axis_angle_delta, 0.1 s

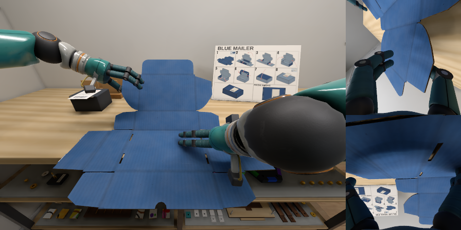R 457 -129 12, 72 -7 -69, 8 100 -2, 126, tips 0 -102 126, 12 103 128, -12 102 129. L 603 130 129, 23 -83 -51, 56 54 -62, 44, tips 0 33 145, 12 -29 147, -12 -29 147. Base. Head 0 30. Camera 198 0 247, 87 0 -50, 0 -100 0

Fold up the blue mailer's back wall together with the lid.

right position: -0.1 -0.1 -0.6; rotation: -0.98 0.18 -0.08 2.7; thumb: 0.0 0.1 0.0; index: 0.0 0.0 0.0; middle: 0.0 0.1 -0.1
left position: -2.6 0.2 1.6; rotation: 0.42 -0.31 -0.85 12.9; gripper: 4.1; thumb: 0.0 -0.4 0.0; index: 0.0 0.0 0.0; middle: 0.0 0.0 0.0
base: 0.0 0.0 0.0
